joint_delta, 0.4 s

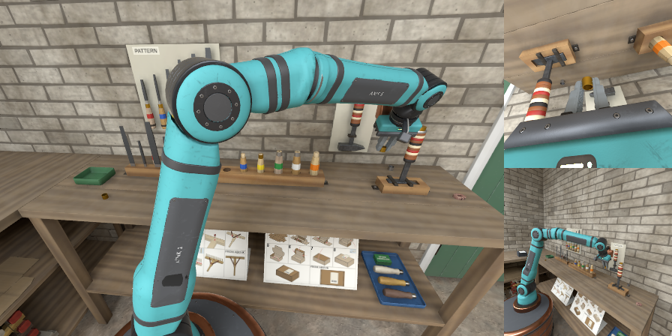R joints 84 13 85 23 69 -66, 228 -771 191, 39 -18 -90, 41 91 -1, 18. Camera -296 -140 507, 83 -26 -49, -31 -95 -1

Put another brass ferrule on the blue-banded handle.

R431404622490452557482
